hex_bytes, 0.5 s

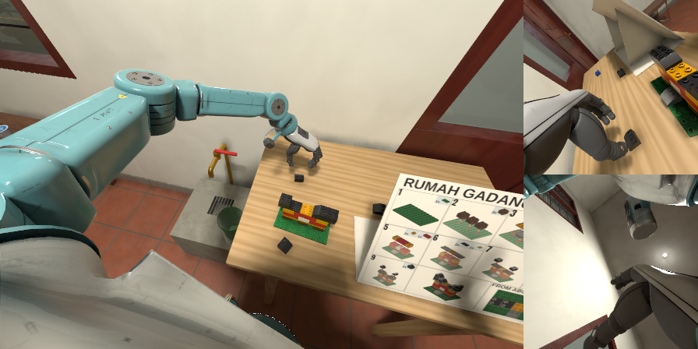R 356 158 70, 24 -38 89, -68 -72 -12, 96, tips 15 -12 123, 21 106 124, 4 106 125. L 127 498 441, 0 100 0, -100 0 6, 46, tips 15 -16 124, 21 -77 125, 4 -77 125. Base. Head 29 52. Camera 588, 0 78 62, 100 0 0

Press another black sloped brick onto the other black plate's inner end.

8008008008008008000008008008008008008008008008007F87E581D80180081B85E800800800800800800800800800800800800800800
